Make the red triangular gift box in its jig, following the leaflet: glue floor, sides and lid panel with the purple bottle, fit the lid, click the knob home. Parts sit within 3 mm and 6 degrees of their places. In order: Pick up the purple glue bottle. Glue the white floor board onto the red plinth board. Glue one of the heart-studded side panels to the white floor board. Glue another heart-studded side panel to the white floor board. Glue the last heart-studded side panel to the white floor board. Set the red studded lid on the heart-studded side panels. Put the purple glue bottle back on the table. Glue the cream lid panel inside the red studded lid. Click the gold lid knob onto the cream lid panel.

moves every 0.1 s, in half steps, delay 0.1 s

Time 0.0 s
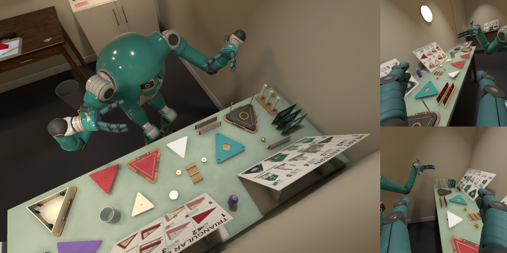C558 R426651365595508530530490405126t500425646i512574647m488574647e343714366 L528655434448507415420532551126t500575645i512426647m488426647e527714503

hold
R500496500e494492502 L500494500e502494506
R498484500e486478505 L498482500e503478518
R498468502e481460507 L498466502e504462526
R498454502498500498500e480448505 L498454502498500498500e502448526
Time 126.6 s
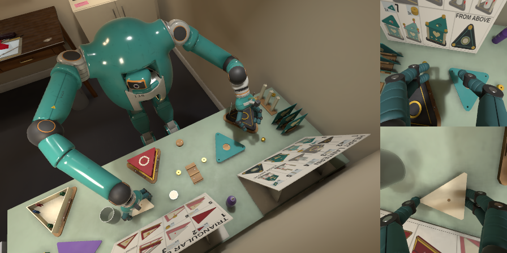C558 R437715289500600500560500580086t500446645i512549647m488548647e383622327 L561683369532582452417500445056t500537646i512464647m488464647e548673460

Ri500497500
hold
Rt500503500m500496500
R500498500
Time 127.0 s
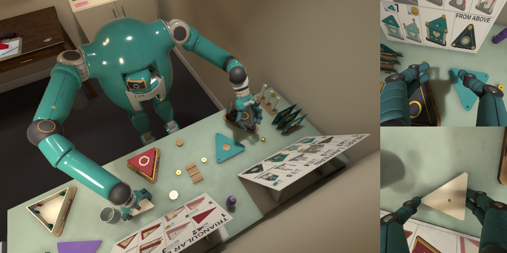C558 R437715289500600500560500580085t500447645i512549647m488548647e383622327 L561683369532582452417500445056t500537646i512464647m488464647e548673460

R500490500
R500476500
R500462504
R501450508500504500500
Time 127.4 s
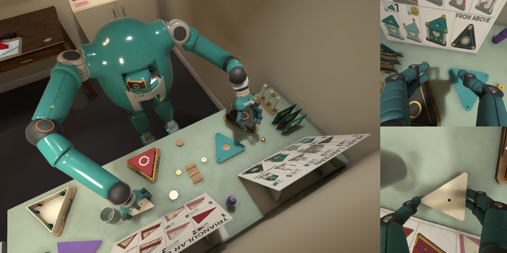C558 R437713289500600500560500580085t500447645i512549647m488548647e382621327 L561683369532582452417500445056t500537646i512464647m488464647e548673460

R501444518500512500500
R500446530502518500500e481452507
R497454542502526500500
R498462550502532502500
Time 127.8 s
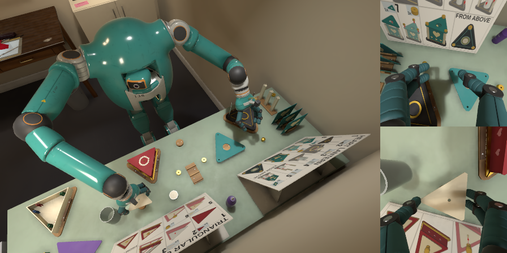C558 R437702293500600500566500575085t500447645i512549647m488548647e378613328 L561683369532582452417500445056t500537646i512464647m488464647e548673460

R498474556502534502500
R500478558502534502500
R500482558502536502500
R498486558500536502500e491470509
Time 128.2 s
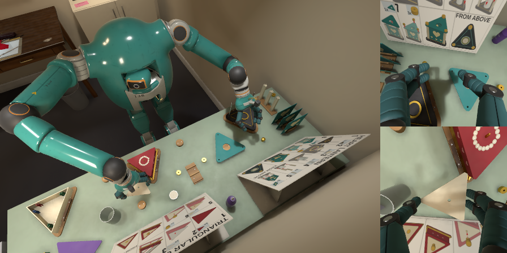C558 R437695304499600501583501556085t500447645i512549647m488548647e375605330 L561683369532582452417500445056t500537646i512464647m488464647e548673460

R500490558500536500500e495472508
R500494558502536500500e497476508
R498502558504536502500
R500498556502534502500
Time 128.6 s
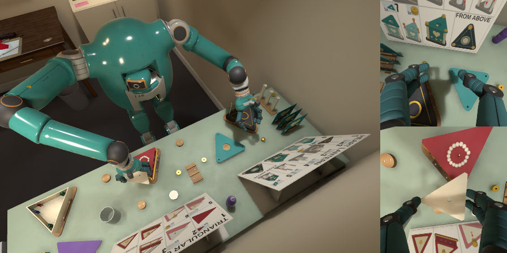C558 R436693317498600501595502532085t500447645i512549647m488548647e373599331 L561683369532582452417500445056t500537646i512464647m488464647e548673460

R498508558502534502500
R498508554502532500500
R499510546502528500500
R499512536502522500500
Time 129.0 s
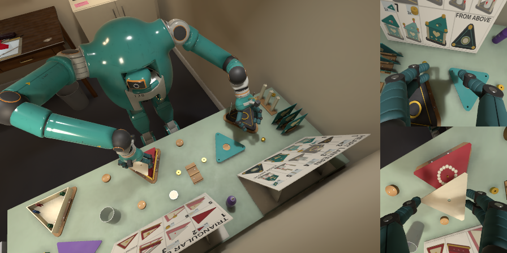C558 R436694329497600502600503508085t500447645i512549647m488548647e374596332 L561683369532582452417500445056t500537646i512464647m488464647e547673461

R501508520500512500500
R500502506500504500500
hold
R500500500
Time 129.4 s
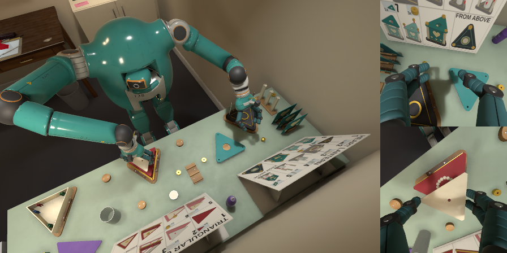C558 R436696334497600503600503497085t500447645i512549647m488548647e374596332 L561683369532582452417500445056t500537646i512464647m488464647e547673461

R500502502
R497512516e508496501
R494522526
R497524520
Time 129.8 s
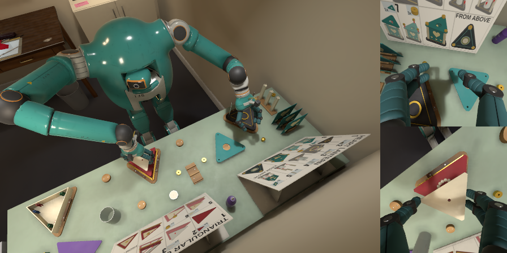C558 R435697336497600503600503498085t500447645i512549647m488548647e375596332 L561683369532582452417500445056t500537646i512464647m488464647e548673460

R499522508
R500518502
R500510500
R500504500
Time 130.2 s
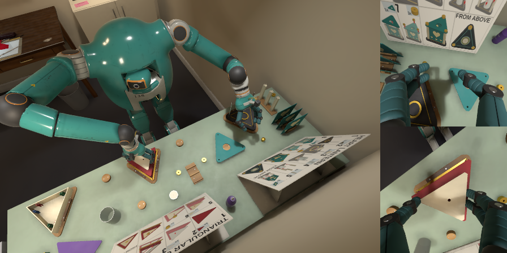C558 R435701338497600503600503498085t500447645i512549647m488548647e377598332 L561683369532582452417500445056t500537646i512464647m488464647e548673460

R500502500
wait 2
R500502500
hold
R500504500502500502500
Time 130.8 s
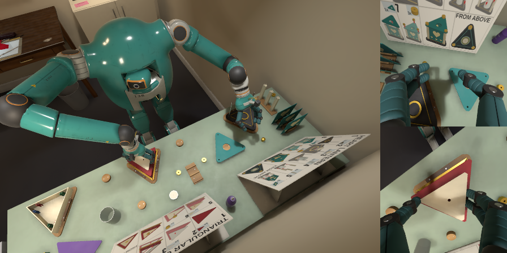C558 R435702338497600503600503498085t500447645i512549647m488548647e377598331 L561683369532582452417500445056t500537646i512464647m488464647e548673460

R500506500
R500506498
R498506498
hold
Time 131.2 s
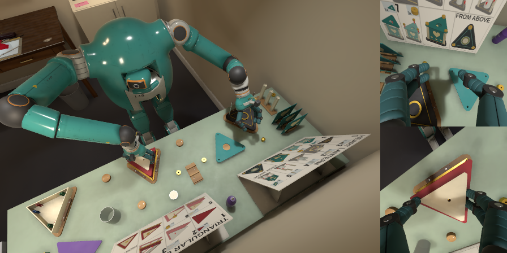C558 R435703338497600503600504498084t500447645i512548647m488547646e377599331 L561683369532582452417500445056t500537646i512464647m488464647e548673460

hold
hold
R498502498502502504500
R498500498
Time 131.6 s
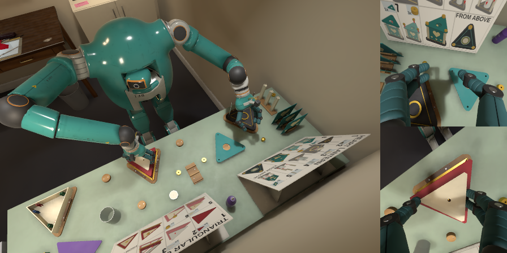C558 R435703338497600503600503498085t500447645i512548647m488548646e377599331 L561683369532582452417500445056t500537646i512464647m488464647e548673460

R498500498502502504500
hold
hold
Rt500503500i500498500m500498500
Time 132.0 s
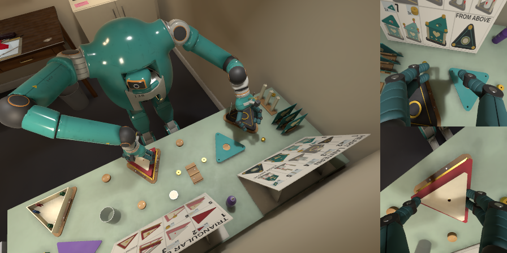C558 R435702337495600504600505497085t500447645i512548647m488548646e377599331 L561683369532582452417500445056t500537646i512464647m488464647e548673460

Rt500501500i500499500m500499500
Rt500499500i500501500m500501500
Rt500498500i500502500m500502500
Rt500496500i500504500m500504500
Rt500495500i500505500m500505500
Rt500497500i500506500m500508500
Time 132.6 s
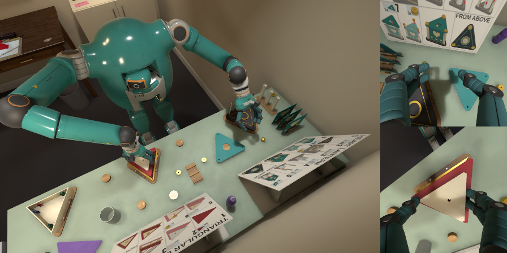C558 R434702337495600504600505497089t500444645i512551647m488549646e377599331 L561683369532582452417500445056t500537646i512464647m488464647e548673460

Rt500499500i500504500m500509500
Rt500501500m500509500
Rm500506500
Rt500501500m500499500
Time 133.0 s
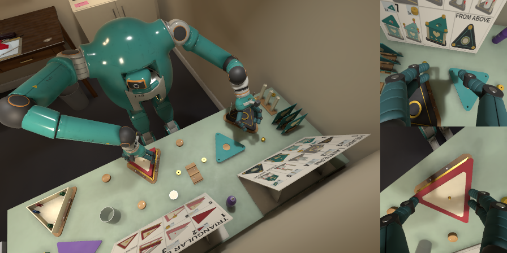C558 R434703337495600504600505497098t500442645i512556647m488558646e378599331 L561683369532582452417500445056t500537646i512464647m488464647e548673460

hold
hold
R500480500
R500460500
R496446498500506496500
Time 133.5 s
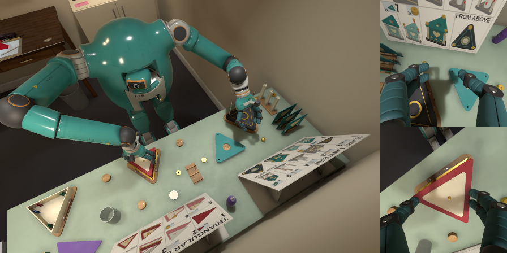C558 R434701337495600505600505497097t500443645i512556647m488557646e377598331 L561683369532582452417500445056t500537646i512464647m488464647e548673460

R488446497499512492500e455466515 L500496500502500500500t500496500i500505500m500505500
R478452492495522484500 L508476501506502502500t500488500i500512500m500512500
R469462488496532478500 L518454499512502507500t500496499i500503499m500503499
R461470483498540474500 L530440496519504511500t500498499i500503499m500503499e537424462
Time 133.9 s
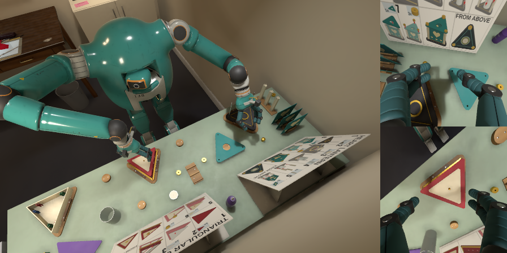C558 R432690337502600503599498488097t500443645i512556647m488557646e368592334 L562681369531583453416500445047t500533646i512469647m488468647e548672459

R457476481500546472500 L541436493527506516500t500499500i500502500m500502500e545396461
R455478479506550474500 L553452494533506518500t500494499i500506499m500506499e537388458
R455476479514550479500 L559474494537506523500t500498500i500503500m500503500e521398453
R456474477517550481500 L559506494535506522500t500499500e509420455
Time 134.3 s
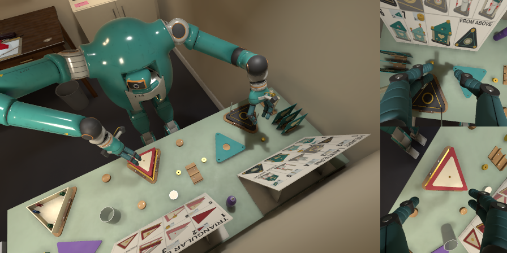C558 R424684332522598499587480456097t500443645i512556647m488557646e345592341 L570669368520593469414501448038t500528645i512473647m488473646e556652451

R454476477519550481500 L553540494531506518500t500496499i500504499m500503499e501444458
R454478477521550481500 L542570495525504514500t500500501i500501500m500501500e494476468
R455476479521552481500 L530584496517504509500t500496500i500503500m500503500e490504471
R455476479521552483500 L520594497512502507500t500500501i500499501m500500501
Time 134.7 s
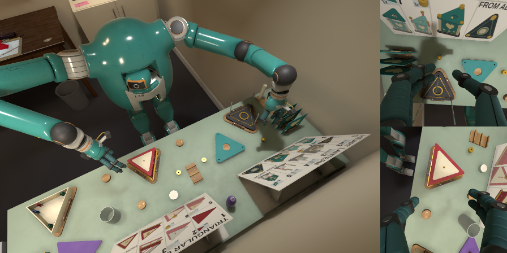C558 R415679328535594502562478424097t500443645i512556647m488557646e329596350 L581676368505599491412500452032t500525645i512477646m488476646e557640441

R455476479521552483500 L516594497508502505500t500497500i500502500m500502500
R455476479521552483500 L514584499508502503500t500501500i500499500m500500501
R455476481519550483500 L510564499506502502500t500501500
R457476481517550485500 L506534498m500499500
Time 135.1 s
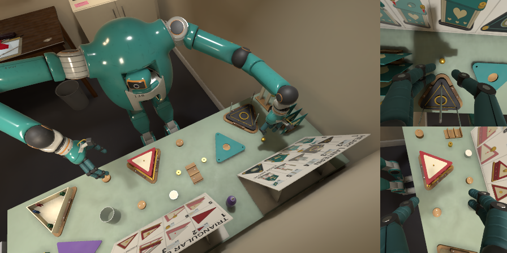C558 R406673323547588500525486404097t500443645i512556647m488557646e316601360 L584696368500600499411500453030t500524645i512477646m488477646e554645436

R459478483517548485500 L502512500
R465482486513542487500
R471486488509534491500
R484492493506520494500
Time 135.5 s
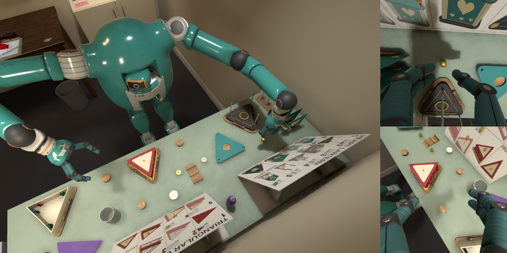C558 R397668319555583492489497401097t500443645i512556647m488557646e308605370 L585700368500600500411500454032t500525645i512476646m488476647e553647435

hold
hold
R500500500
L500502500
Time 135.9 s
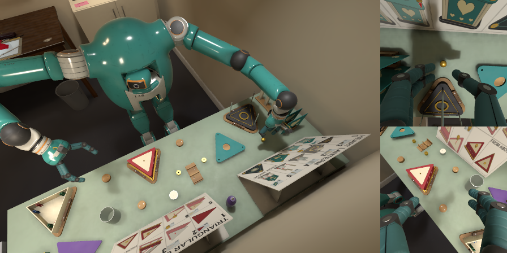C558 R395667318556582489480500402097t500443645i512556647m488557646e307606373 L585700368500600500411500454032t500525645i512476646m488476647e553647435

L498518500
L498538500
L498550502
L500552502
